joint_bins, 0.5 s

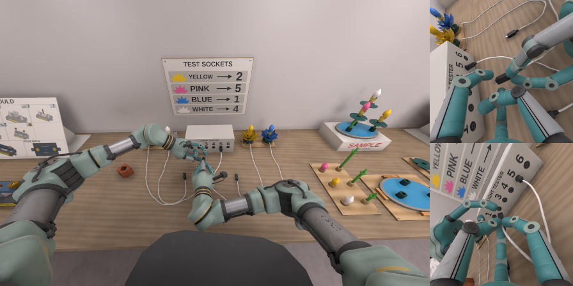R joints 57 3 -105 103 15 -120 -41, 526 95 928, 98 14 -16, -16 -2 -99, 2, tips 0 -8 145, 9 5 145, -9 5 146. L joints 63 44 -71 89 -89 61 -159, 554 108 932, 12 -76 -64, -99 -16 0, 36, tips 0 -29 103, 22 -12 147, -22 -12 147. Torso joints 397. Base. Head 5 42. Camera 110 9 1438, 74 6 -67, 9 -100 0

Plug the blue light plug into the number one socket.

130 125 128 121 128 132 128 0 128 128 128 128 128 128 128 129 128 147 155 121 143 121 156 124 64 128 128 128 128 128 128 128 128 128 128 128 128 128 128 128
